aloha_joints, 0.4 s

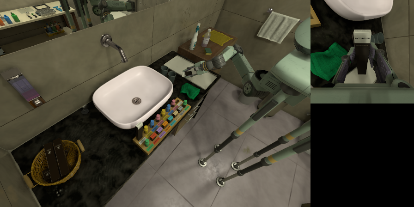R joints 36 95 -67 139 -112 94 13, 625 225 181, 63 26 -73, 78 -15 61, 36. Torso joints 618. Base. Camera 122 962 864, 46 -42 -78, -60 -80 7
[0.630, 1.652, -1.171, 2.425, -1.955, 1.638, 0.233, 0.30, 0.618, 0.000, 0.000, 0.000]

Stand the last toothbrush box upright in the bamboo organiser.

[0.480, 1.695, -1.189, 2.456, -2.070, 1.722, 0.668, 0.27, 0.618, 0.000, 0.000, 0.000]
